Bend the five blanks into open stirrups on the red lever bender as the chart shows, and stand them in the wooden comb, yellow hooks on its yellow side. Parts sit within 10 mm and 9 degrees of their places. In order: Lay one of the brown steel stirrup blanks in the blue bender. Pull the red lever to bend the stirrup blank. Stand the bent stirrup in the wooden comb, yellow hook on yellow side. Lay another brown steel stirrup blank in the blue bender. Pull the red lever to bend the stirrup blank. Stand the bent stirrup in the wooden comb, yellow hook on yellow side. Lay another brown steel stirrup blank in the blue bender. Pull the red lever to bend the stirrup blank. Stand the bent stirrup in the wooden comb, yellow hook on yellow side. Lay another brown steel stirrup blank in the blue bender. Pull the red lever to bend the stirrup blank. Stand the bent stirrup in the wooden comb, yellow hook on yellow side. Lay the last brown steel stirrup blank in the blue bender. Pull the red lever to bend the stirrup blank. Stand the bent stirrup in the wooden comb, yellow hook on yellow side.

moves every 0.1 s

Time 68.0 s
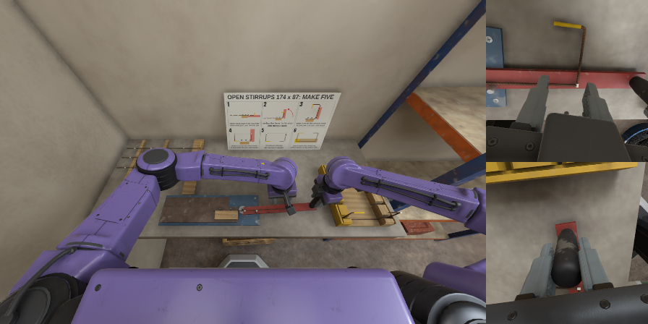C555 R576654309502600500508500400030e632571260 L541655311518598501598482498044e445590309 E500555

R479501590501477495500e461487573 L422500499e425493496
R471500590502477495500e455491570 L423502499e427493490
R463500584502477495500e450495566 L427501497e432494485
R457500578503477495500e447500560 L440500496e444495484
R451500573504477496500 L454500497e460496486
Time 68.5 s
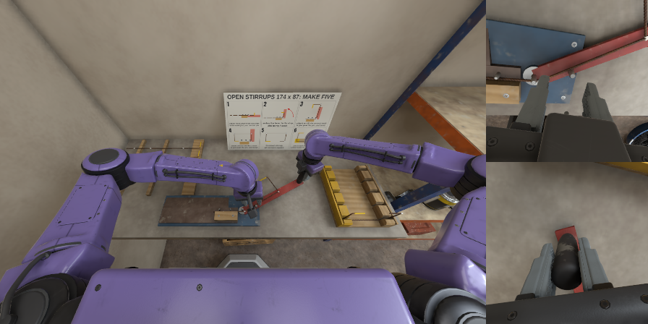C555 R569654338509600502538499408029e617567285 L512654308518598501598482498044e417587305 E500555

R444500570504477496500 L471501500e477497491
R438500566504477496500 Le488499495
R433499561504477496500
R429499555504477496500
R425499548505477496500
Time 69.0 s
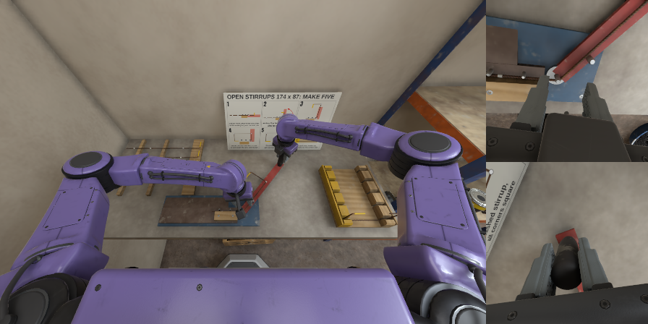C555 R547654364512599511568500426029e593570301 L503654307517598500598483498044e410586302 E500555

R425499539505477497500e433514521 Le500500500
R420499533505477498500e432517516
R415499528505477498500e429518512
R410499522505477498500
R410499515505478498500
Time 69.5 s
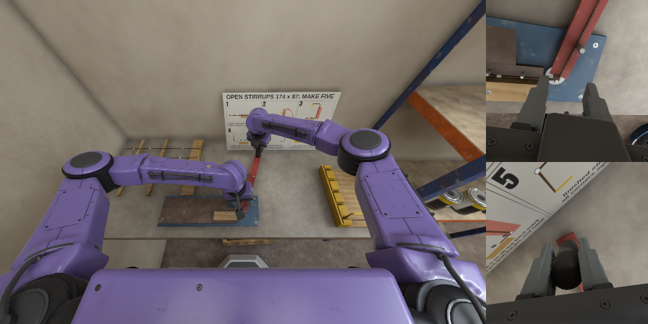C555 R520654377512597520587500451030e568576308 L503654307517599500599483498044e409586302 E500555

R423499508504482498500
R438499503503487499500
R458499500
R475499498
R498500498500503501500e506500501 L497500501
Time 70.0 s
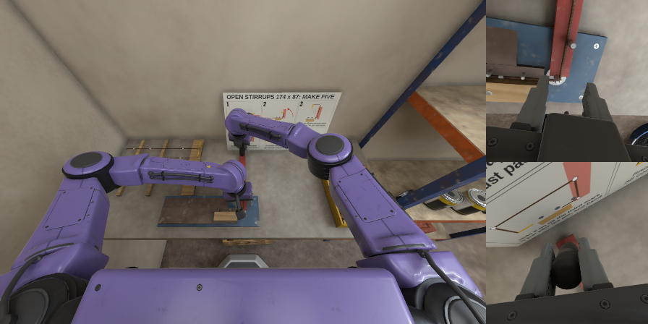C555 R503654379510596526594499467030e553578307 L503654307517599500599483498044e410586302 E500555

R519500497499509501500e523498503
R541500494497515502500
R560500490496520502500
R574500484496522502500
R577500478496522502500e566487492 L504499498
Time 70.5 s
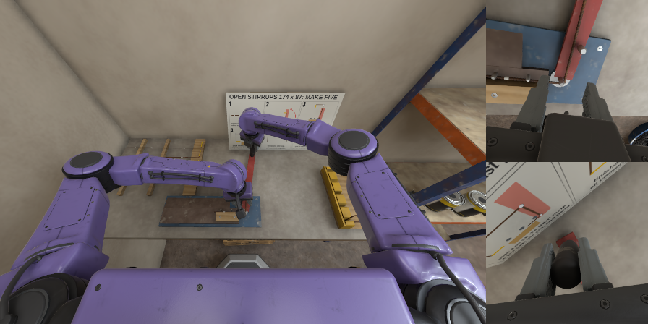C555 R520653376512597521586501449029e570575307 L504654307518598499598482498044e412586301 E500555

R575500472495522503500
R569500467495522503500
R565500462495522503500
R562500458496522503500e559487475
R558500453496522503500e558490470 L500500499
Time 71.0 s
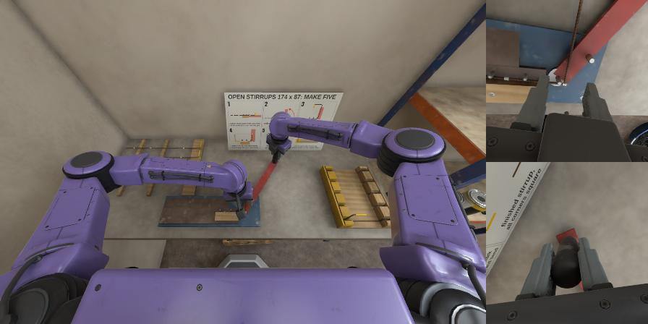C555 R544654365512598513569501428029e595569300 L504654307518598500598482498044e412586301 E500555

R555500448496522503500e556492466
R550500444496523504500e554493461
R546500440496523504500e552495457
R541500436497523504500e549496452 L502502502
R536500433497522504500e547498447 L505505506
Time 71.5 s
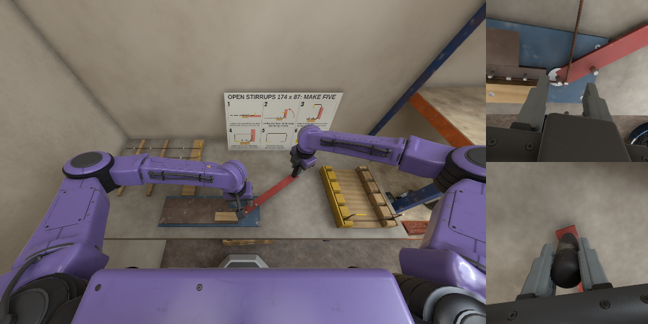C555 R566654342509599505541501409029e616567285 L504654307518598500598482498044e412586301 E500555

R530500431498522504500e543504444 L510510511
R525500429497521505500 L513513514
R519500427498521505500 L512519512
R513500428498521505500 L507523507
R508500436499518504500 L503524502
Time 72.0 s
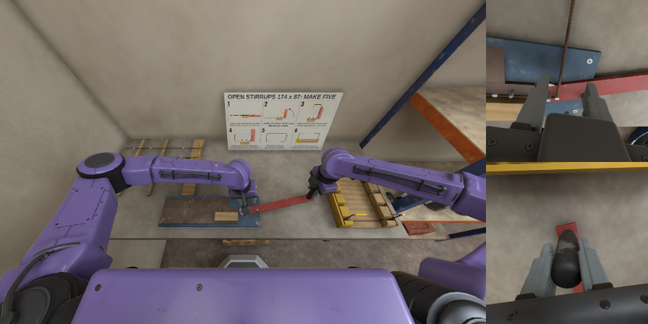C555 R575654315503600501512501401030e632569260 L508660311517598499598483498044e416589303 E500555

R503500449499515503500 L501521500e503514497
R501500468499509502500 L500516500
R500500484 L501511500
L507506501
R500500497 L517503500
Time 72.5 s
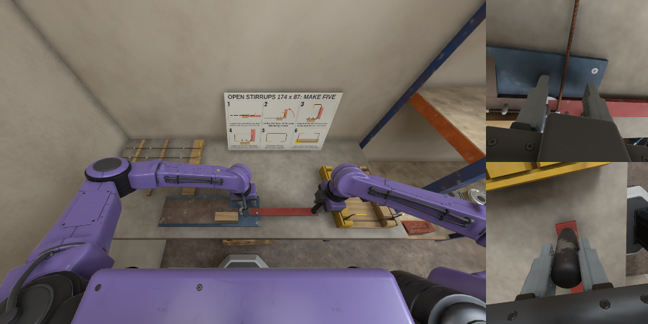C555 R576654302500600501498501400029e635573248 L508666311518598500598482498044e418593302 E500555

L529501499
L540500499e537505508
R500500499 L547499499e545505508
L549499499e547506506
L543499499e541504504
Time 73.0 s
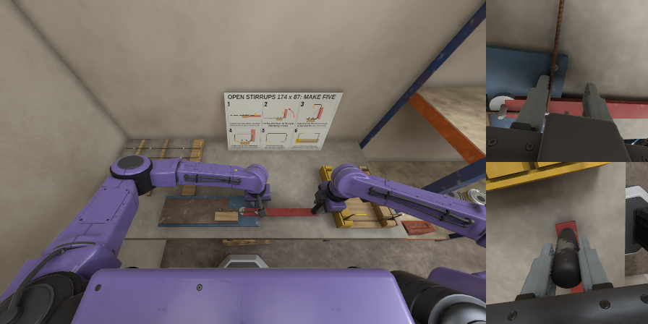C555 R576654301500600500498500400029e635573247 L523667311517599499599483498044e432595305 E500555

L533499499e530504501
L520499500e519502500
hold
L504500500
hold
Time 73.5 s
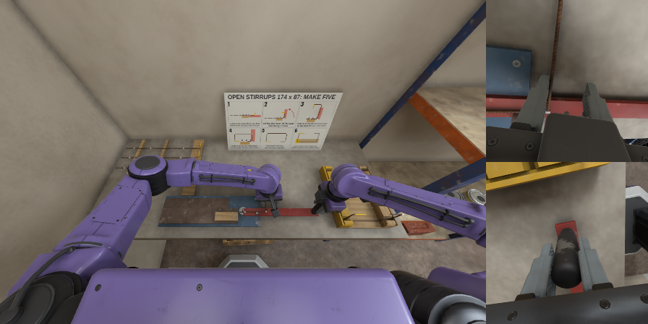C555 R576654302500600500498500400029e635573248 L532667311517598500598483498044e440596305 E500555

hold
hold
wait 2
L498492500
R500500502 L495482500
R500500512500496499500 L486471498e482484504
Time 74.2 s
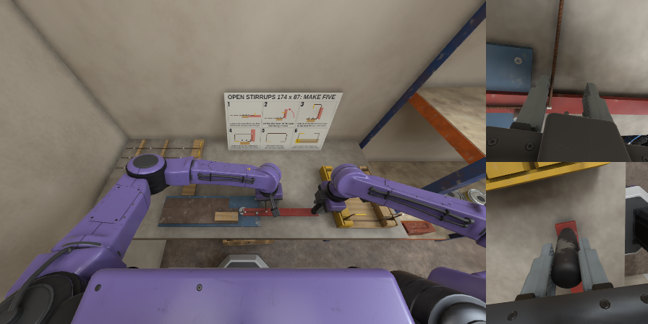C555 R576654302500600500498500400029e635573248 L531664311518598500598482498044e439595306 E500555

R500500526500492498500 L475465497e473479504
R497500546500486497500 L460471494e459482500
R493500562500482496500 L449481493e449486495
R487500574501479496500 L444491491e446491490
R480500585502478495500e463488571 L445497494e446495486
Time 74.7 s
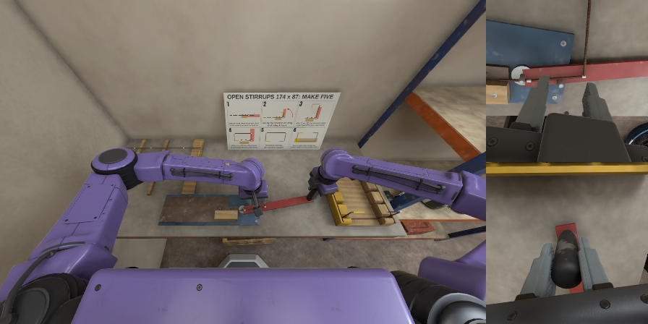C555 R575654318504600500516500401030e630569267 L517654310518598501598482498044e423588309 E500555

R471500589502477495500e456492568 L453500499e457495486
R463500586502477495500e451496565 L464501500e468497488
R456500580503477495500e447500560 L478501500
R451500574503477496500
R444500569504477496500
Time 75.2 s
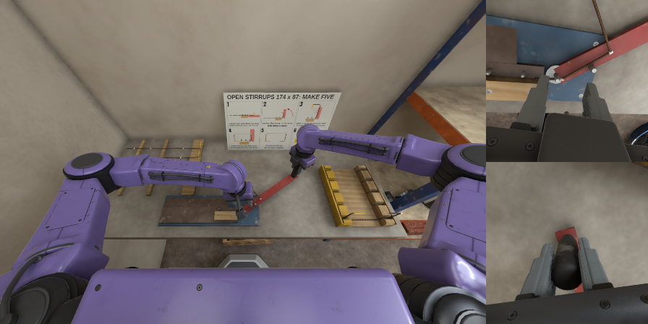C555 R562654349510599505549499413029e612567290 L503654307518598500598482498044e410587303 E500555

R439499565504477496500
R433499560504477496500e436510538
R429499555504477496500e434514533
R425499548504477497500e432517529
R421499542505477497500e430515521
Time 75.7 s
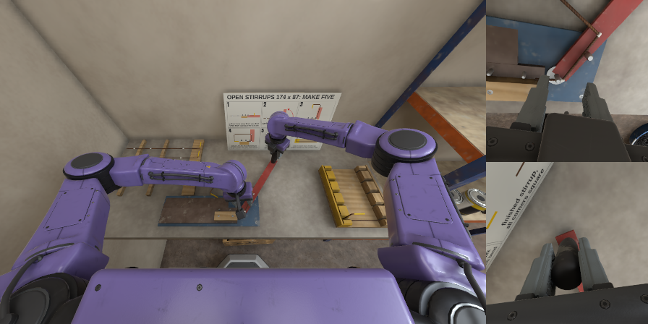C555 R540654369513598513574499433029e589571304 L503654307517599500599483498044e410587302 E500555

R417499535505477497500e428515517
R415499529505477497500e428514511
R412499521505477498500e429515506 L497501502
R413499514505478498500e430513501
R424499507504482499500e441513498
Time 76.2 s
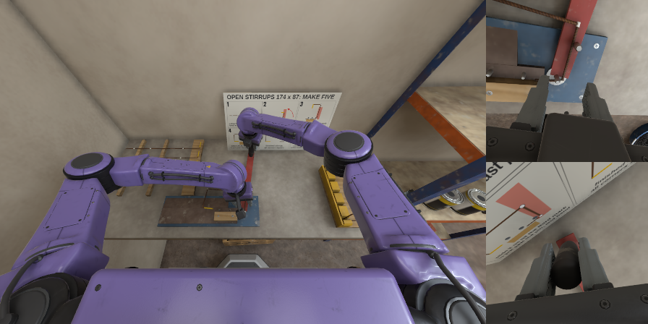C555 R512654379511597523591500459029e563577308 L503654307517599500599483498044e410587302 E500555

R440499502503487499500e454509496
R459500500
R477500498
R500500498500503500500
R522500497499509501500
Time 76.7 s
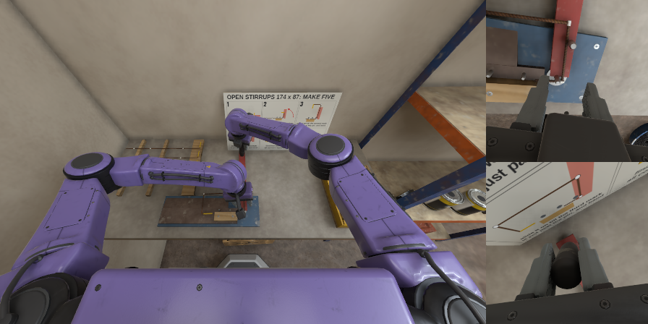C555 R504654379509596526594500466030e554579307 L503654307517598500598483498044e410587301 E500555

R543500494497515501500
R561500490496520502500e554489501
R573500484495522502500e560488498
R577500478495523503500e566489493 L504499498
R575500472495522503500
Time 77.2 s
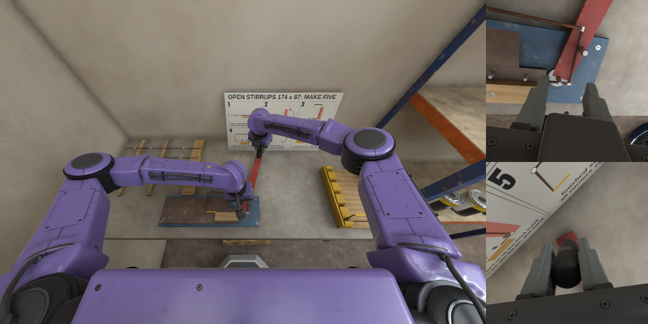C555 R528654374512598518581501442029e574574307 L504654307518598500598482498044e411587301 E500555

R570500467496522503500
R565500462496522502500
R562500457496522503500e560489475 L499500500
R558500452496522503500
R555500447496523504500
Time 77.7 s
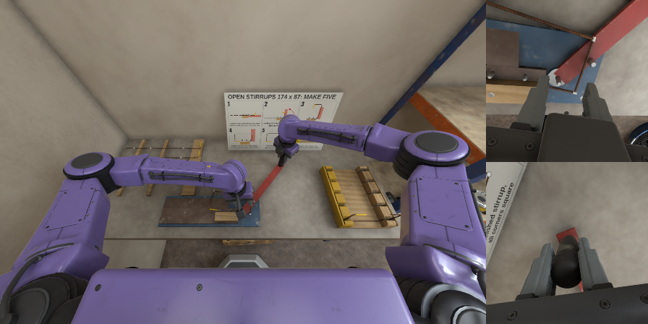C555 R553653358511599510560501420029e599569298 L504654307518598500598482498044e411587301 E500555

R551500443496523504500
R546500440496523504500e553496456
R541500436496522504500
R536500433497522504500 L500500499500500501500
R531500430497522504500 L502502499500500503500
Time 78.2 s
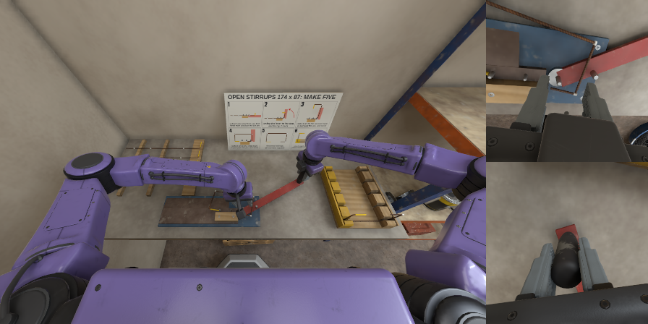C555 R570654334507600503533501405029e620567280 L504654307517599499598483498044e411587301 E500555

R525500428498522505500 L505505500500500506500
R519500427498522505500 L509509501500500510500
R513500428498521505500 L512512501500500512500
R507500436498518504500 L512511501501500512500
R503500448499514503500 L509509501501500510500
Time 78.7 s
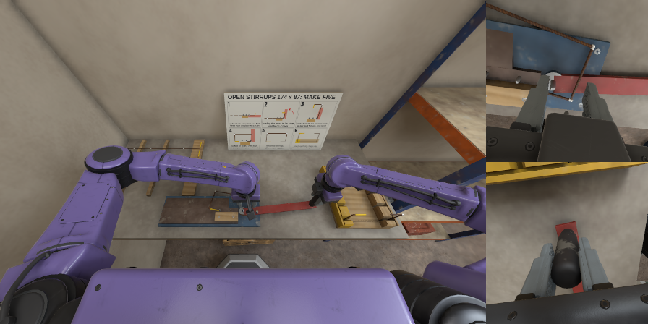C555 R576654308502600501504501400030e633570256 L507658307504600500600496498044e422586305 E500555

R501500467499509502500
R500500483
L500501500500500501500
hold
hold
hold
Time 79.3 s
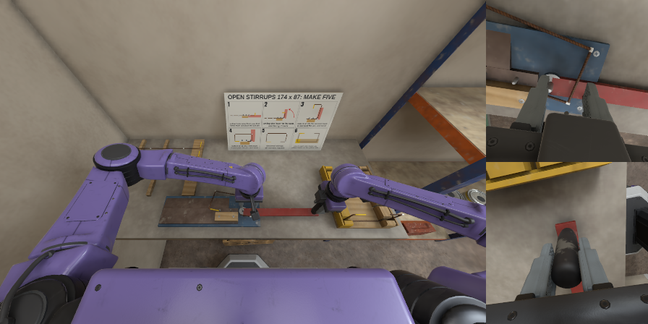C555 R576654302500600500498500400029e635573248 L508659307500600500600500498044e426585307 E500555

R500500499500500500512 L503502502500503500482e503505500
R498500499 L506504505500506500500e506508500
R488499499 L510507509500511500500e510511500
R476498500 L513509511500514500500
R467497500 L512513511500513500500
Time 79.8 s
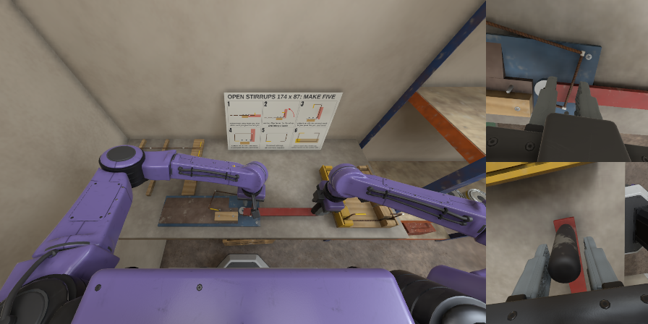C555 R573653302500600501498501400041e634572251 L511660310500600500599500489026e429587307 E500555

R464496500e488490538 L510516509500510500500
R472497500 L506517506
L503517503
L501513500
hold
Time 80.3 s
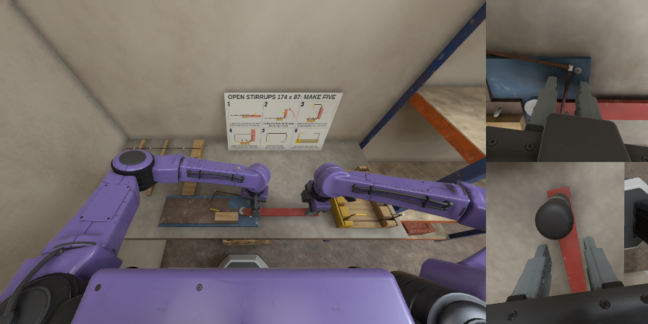C555 R564653302501600500498500400041e632569261 L513667312500600500598500480026e433591306 E500555

hold
hold
hold
L500500500500500500474
hold
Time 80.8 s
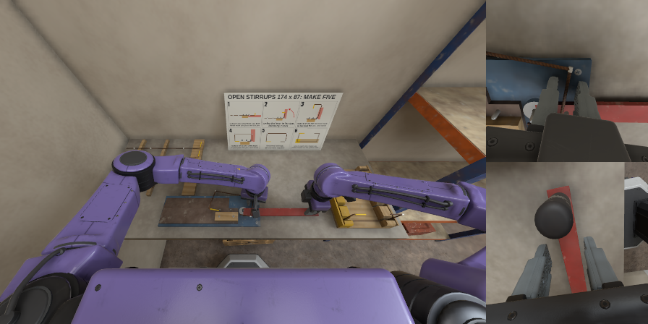C555 R564653302500600500498500400041e631569261 L513668312500600500598500480008e433591306 E500555

hold
hold
R499500501
R493499507503500500500 L499498499496500500500
R486499515507500500500 L498496499492498501500e499503499
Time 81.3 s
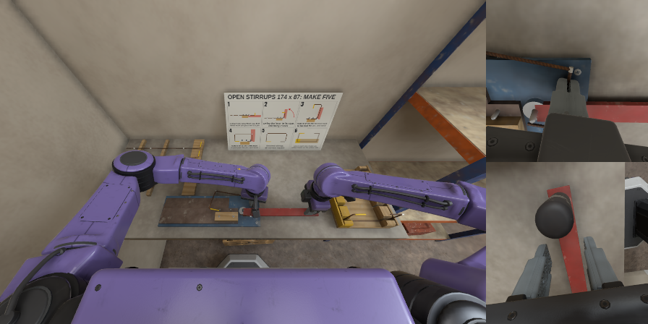C555 R564653302500600501498501400041e631569262 L513668312500600500598500480003e433591306 E500555

R475498526513500500500 L497493498486496502500
R465497533518499500500 L496491498481495503500
R457496533522499500500 L497488499478494503500
R454495530524499500500e471498543 L496487503476494503500
R452494525525500501500 L494487516476494503500
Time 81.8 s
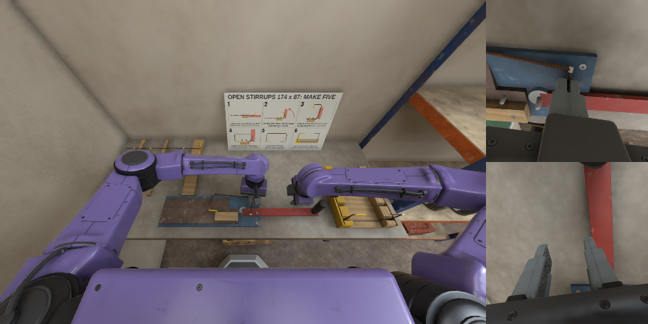C555 R553652312502598520499520402041e624566275 L512665311497598479599500486003e434591306 E500555

R452494521526500501500 L493486529476494503500e521501501
R451493518526500501500 L492487538477494503500e529502500
R451493516526500501500 L492488540478494503500e538503499
R451493513526499501500 L493490534482495502500
R452493510525499501500 L495492526487496501500
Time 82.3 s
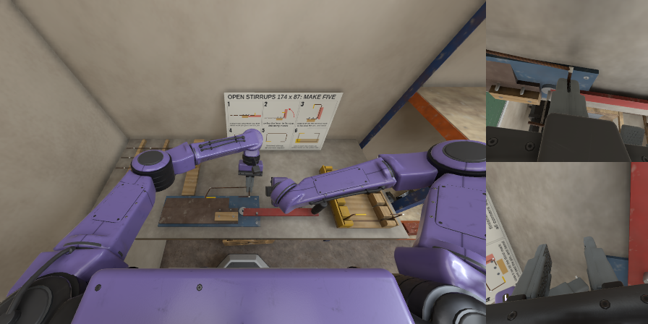C555 R533649321502584555499555416041e608568293 L509659324496584446600501495003e446592306 E500555

R453494505522499501500e447518532 L497495515
R454496502517500501500
R455499498511500501500
R456502495 L499500501499500501500
R461503493e459514512
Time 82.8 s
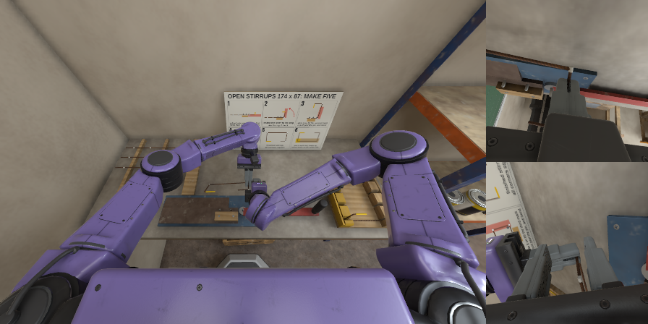C555 R515648323502570571499571430041e587574304 L509657328497581441600501497003e451591306 E500555

R469504492e468512508 L500500500
R480502494e480509504 L500500499500500500500
hold
hold
hold
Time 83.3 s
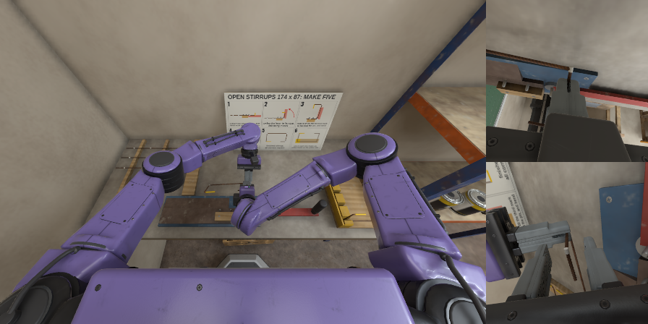C555 R507649321502570572499572430041e579578306 L509658328497580441600502497003e451592306 E500555

hold
R500500500500500500460
R500500500500500500460
R500500500500500500467
R500500500
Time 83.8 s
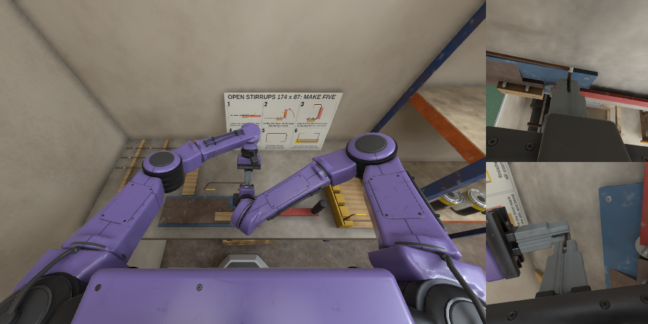C555 R506649321502570572499572430003e579578306 L509658328496580441600502496003e451592306 E500555

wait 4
L500500500500500500523
hold
hold
hold
L500496503501501500500
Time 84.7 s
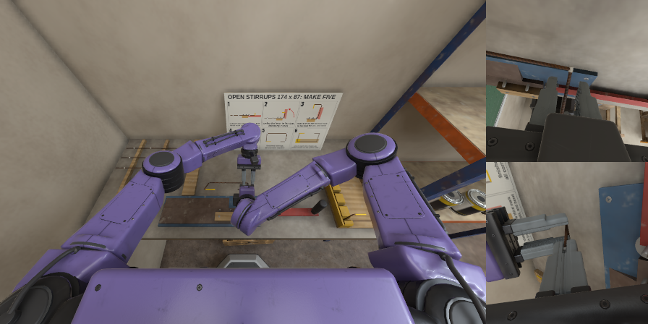C555 R507650321502570572499572430003e578578306 L509658328496580441600502496026e451592306 E500555

L500489509504503499500
R506499501499500500500 L495482516509507498500
R517498504497500500500 L485479520514510497500
R533496508494500500500 L470483520518513496500e456485506
R550493512491500500500e562481479 L456491515520514496500e438490502
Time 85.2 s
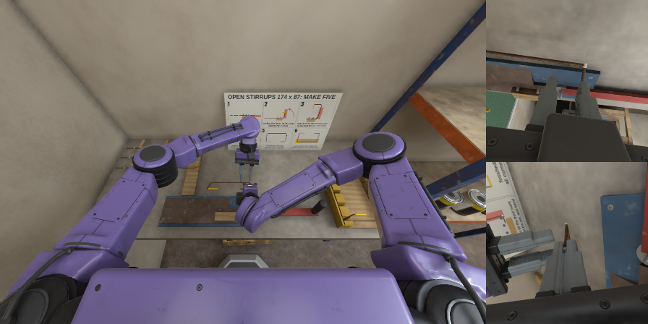C555 R511649322502572570499570428003e583576305 L505653334494587452599500487026e445587308 E500555

R563492514489500500500e576478467 L445498511520515496500e429495496
R570490514487500500500e582478455 L439501508520516496500e425498489
R573489512487500500500e579481445 L436503507520516496500e425500482
R574489510486500500500e574486436 L436503506521516496500e426503475
R575489507486500500500 L436504506521516496500e429504469
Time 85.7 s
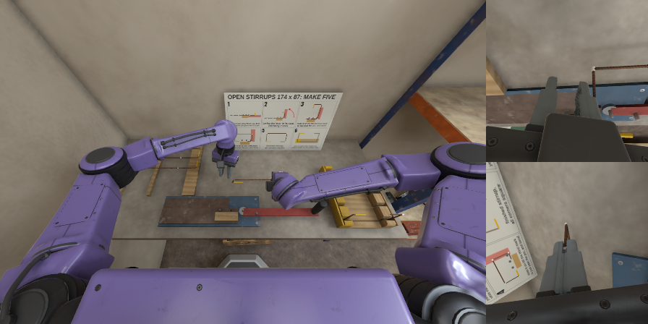C555 R535646326501581558499558419003e614568287 L484653338492597477595500469026e416586304 E500555

R575489503486500501500 L436503507520516496500e432504463
R575489499486501500500 L436503508520515496500e437505458
R575489495486501500500 L436503510520515496500e440503453
R575489491486501500500 L438502510518516496500e447501452
R576490489486500500500 L439502511514519497500e456500454
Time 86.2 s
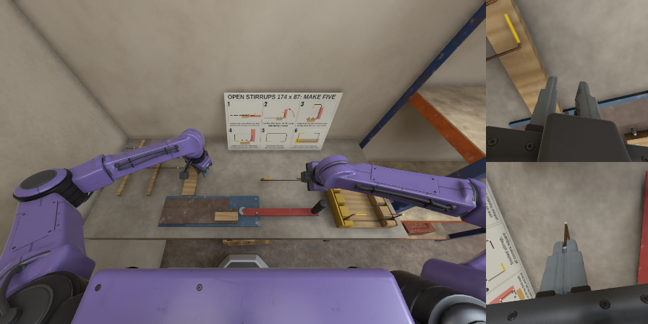C555 R564642326501591541499541409003e633569257 L459654342497600506586505450026e391587288 E500555

R576490487486500500500 L441502510508521499500
R577490487486500500500 L442503510502523501500
R577490488485500500500 L444503509498525502500
R577490491485500499500 L445503510497526502500
R577489493485500499500 L445503511496526502500
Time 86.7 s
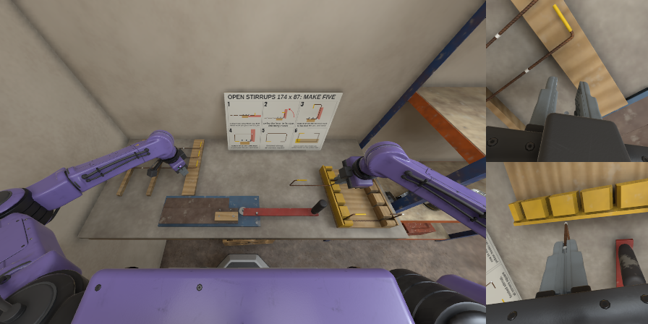C555 R597637321500598522499522402003e636577235 L434655346502599513565508425026e380586276 E500555

R577489493484500499500 L444503512496526502500e493499489
R577489491485500499500 L444503512496526503500e495501491
R577491487486500499500 L444503512496526503500
R573495479489500499500 L444502513496526503500
R566500470 L445502513496526502500
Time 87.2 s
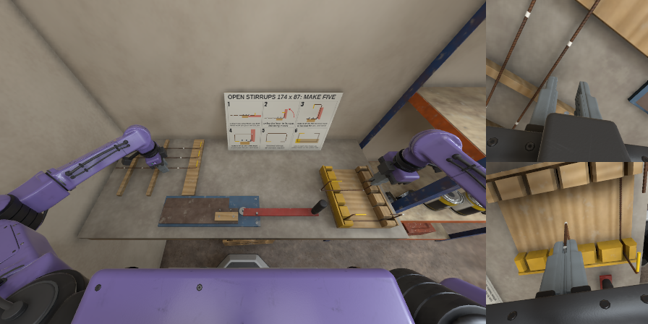C555 R624634318500600505499505400003e636578231 L415657351502600507538506408026e378585272 E500555

R554504466 L446502513496525502500
R540505468498500499500 L448502512496524502500
R526504476 L454502510497521502500e505504508
R514502486 L463502509498517502500e505506507
L475502506499512502500e503504504
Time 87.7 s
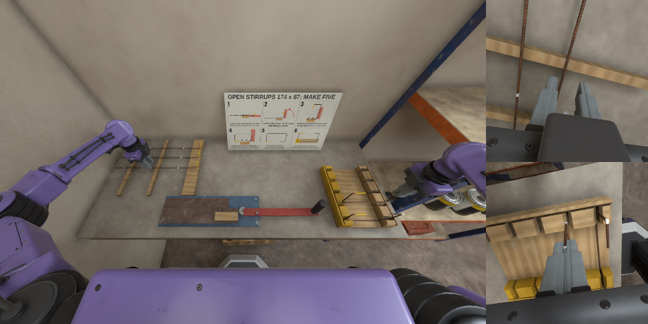C555 R642635306500600501499501400003e634583222 L393657356501600500504500400026e380586275 E500555

L486501504
hold
L498499500
hold
hold
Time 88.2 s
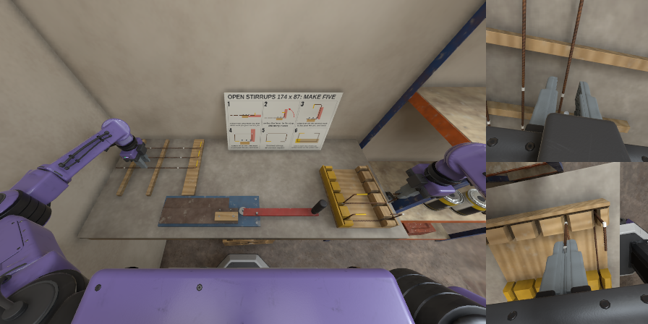C555 R642635305500600500499500400003e634583222 L390657357500600500498500400026e380586275 E500555

hold
R500508500 L498506500
R500516501 L497512500
R500524500 L497518500
R500527500 L498520500500499500500
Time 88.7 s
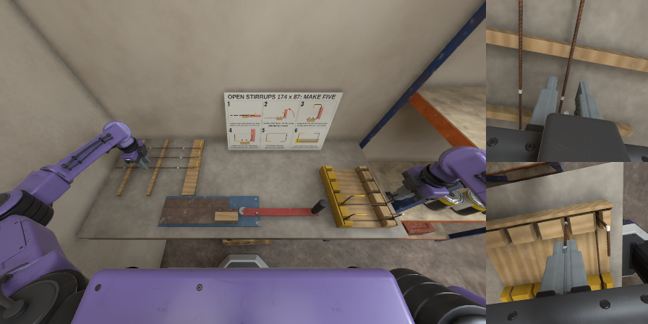C555 R642640305500600500499500400003e634583222 L389661357500600500498500400026e381587276 E500555

R500527500 L499519500
R500524500 L499516500
R500517500 L500511500
hold
L500502500
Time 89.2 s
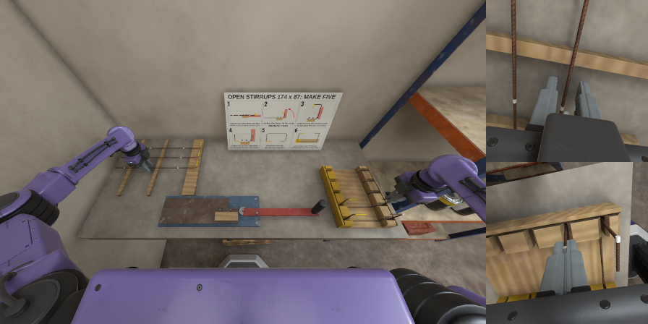C555 R642647305500600500499500400003e634583222 L389666357500600500499500400026e382589277 E500555

hold
hold
R500501500500501499540 L500500500500500500474
R500501500500500499540
R500500500500500500531
R500499500500500500500
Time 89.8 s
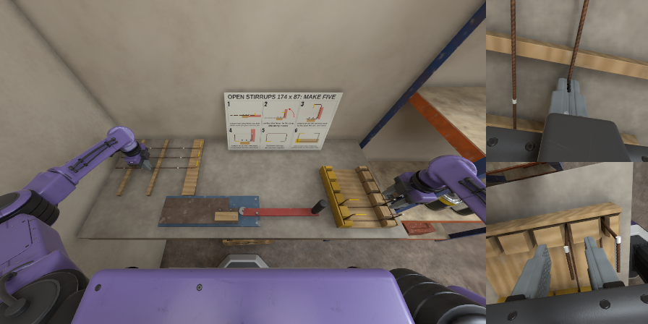C555 R642648305500600500499500400043e634583222 L389666357500600500499500400003e382589276 E500555

R500493499 L500494500
R500483500 L500483500
R491473499 L508473494
R474468498 L522469483e488490485
R455472496 L539474471
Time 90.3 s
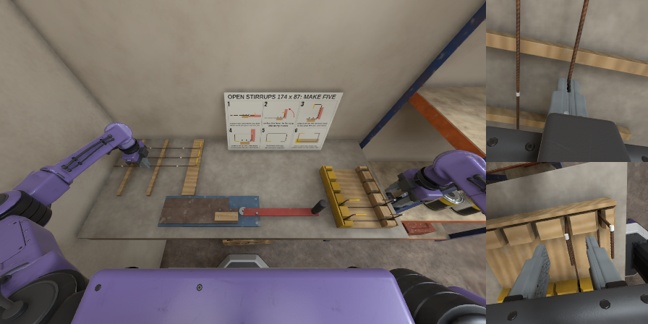C555 R641642305500600500498500400046e634583221 L390661356500600500499500400003e380586274 E500555

R439482495 L551484462
R430492494 L558493458
R425499494 L561499456499501499500
R423501494 L563501455
R422502494 L563502454e496501491
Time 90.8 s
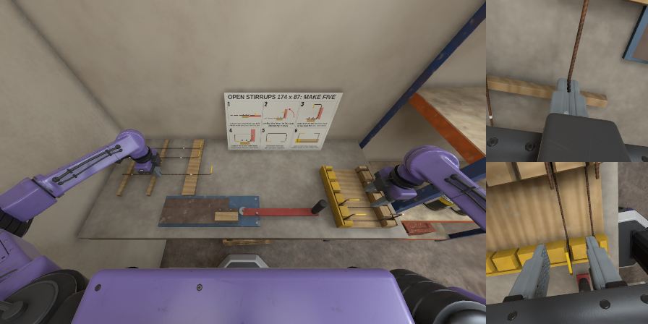C555 R614637304501600501499501400046e635581222 L412656340499600501499501400003e375583267 E500555

R422502494 L564502453e499504496
R422502493 L563502453
R428506494 L563501454
R438515495 L563501454
R453525496 L564501455
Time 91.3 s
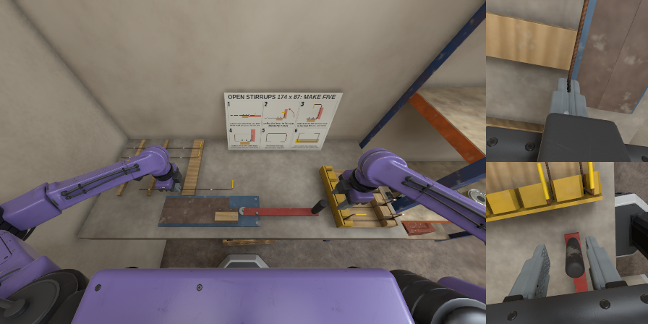C555 R585639302501600500498500400046e636576236 L436657322499600501499501400003e376585267 E500555

R469535497 L564501455e514514521
R482538498 L563503458
R490536499500500501500 L562506463
R494528500 L556508471
L545508480
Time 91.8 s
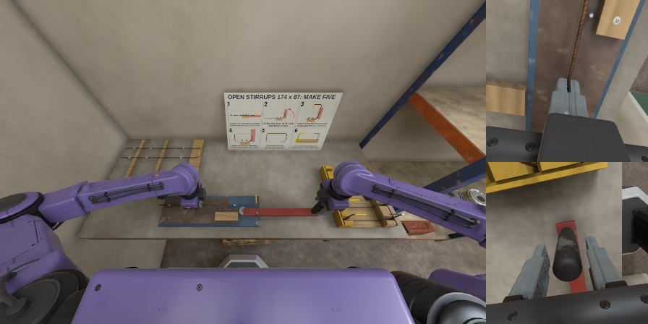C555 R577652302500600500498500400046e635574247 L461659306499600500499500400003e383590278 E500555

R498508500 L531506488e519513519
hold
hold
L502501499
hold
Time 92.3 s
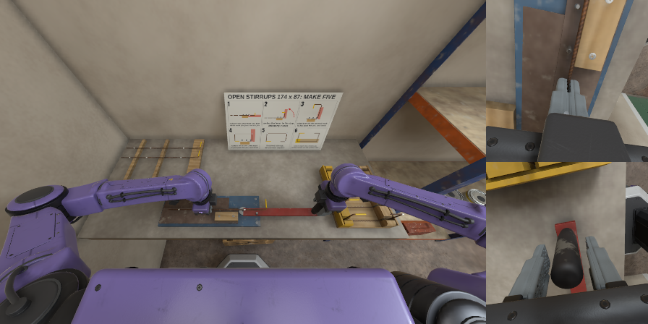C555 R576654302500600500498500400046e635574248 L468660303500600500499500400003e388594282 E500555

hold
hold
L500503500
L500507499
L500511499
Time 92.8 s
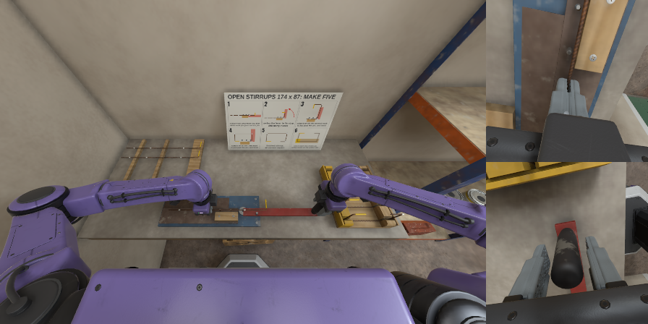C555 R576654302500600500498500400046e635574247 L468662303500600500499500400003e388594282 E500555

L501512499
L501512500
L500511500
L500508500
L500505500
